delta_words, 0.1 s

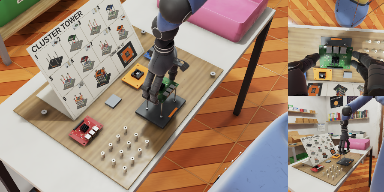R 60 961 802, 1 100 0, -59 0 -81, 96, tips 0 -61 177, 15 57 178, -15 57 178. Camera 1088, 0 78 62, 100 0 0

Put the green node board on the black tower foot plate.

R down 4 near 1 close 15t500507500i500495500m500495500
